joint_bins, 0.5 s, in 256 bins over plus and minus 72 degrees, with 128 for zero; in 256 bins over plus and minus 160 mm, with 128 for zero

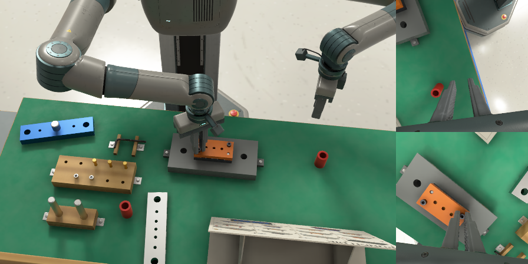R joints 101 14 -103 106 -82 78 68, 522 20 929, 0 0 -100, 38 -92 0, 10. L joints 111 71 -102 131 -81 92 -49, 435 366 987, 0 0 -100, -95 31 0, 28. Torso joints 666. Base. Camera 1268 0 2117, -56 1 -83, 2 100 0

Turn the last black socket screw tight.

133 127 122 128 132 122 233 1 128 128 128 128 128 128 128 55 128 128 128 128
